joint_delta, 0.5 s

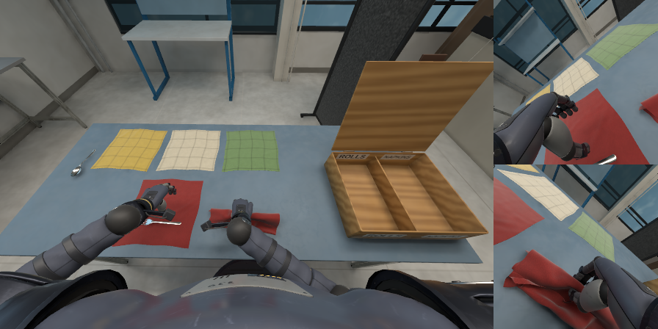R joints -2 5 -56 108 -30 -82 56, 348 33 42, 2 0 -100, 100 -1 2, 1, tips 16 41 122, 21 57 124, 4 58 124, -13 56 122, -28 58 110. L joints -24 59 -13 132 8 -54 55, 376 295 113, 10 0 -99, -99 1 -10, 63, tips 15 -8 124, 21 -86 125, 4 -86 125, -12 -86 122, -27 -87 110. Torso joints 833. Base. Head 0 54. Camera 123 0 715, 58 0 -81, 0 -100 0

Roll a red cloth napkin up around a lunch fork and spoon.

R500500500503500497498499t500506498i500495499m500496499r500497500l500497500 L500500500500500500500501t500500500i500500500m500500500r500500500l499496499 B500500500 E500500
